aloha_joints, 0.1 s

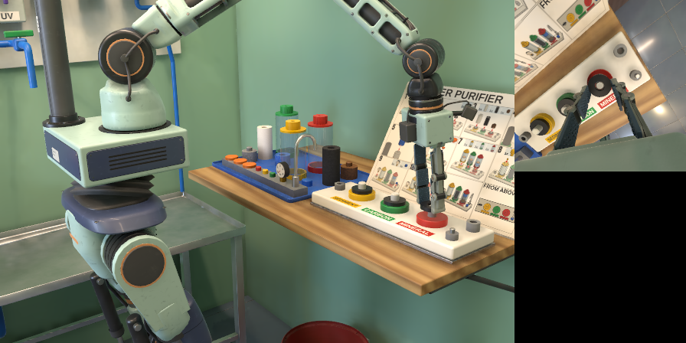R joints 28 53 -24 83 31 44 -42, 482 -405 90, 10 -4 -99, -36 -93 0, 46. Torso joints 428. Base. Camera -385 -1095 479, 52 80 -29, 83 -56 -3
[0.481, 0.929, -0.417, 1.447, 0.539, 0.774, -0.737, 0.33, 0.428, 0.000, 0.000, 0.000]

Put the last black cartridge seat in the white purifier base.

[0.486, 0.945, -0.408, 1.446, 0.545, 0.756, -0.742, 0.27, 0.428, 0.000, 0.000, 0.000]
